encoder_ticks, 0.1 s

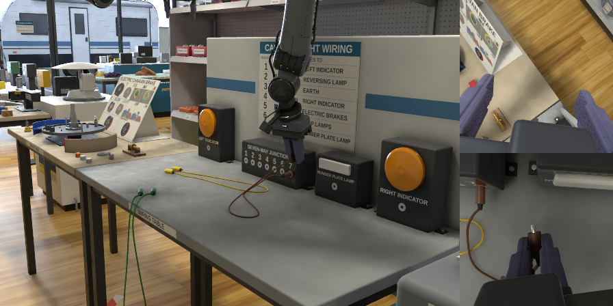R joints 33 83 -100 102 -5 -24 106, 272 -507 926, 32 -8 -94, -24 -97 0, 13. L joints 65 -3 -24 52 5 -92 27, 777 151 1338, 46 22 -86, 28 -96 -10, 94. Torso joints 669. Base. Camera -988 -898 1229, 88 41 -22, 43 -90 1
2429,2993,909,3213,1987,1778,3256,13,2791,2016,1778,2637,2104,1002,2355,94,669,0,0,2048

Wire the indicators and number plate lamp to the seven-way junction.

2418,3016,922,3178,1976,1804,3346,0,2791,2016,1777,2636,2104,1002,2355,94,669,0,0,2048
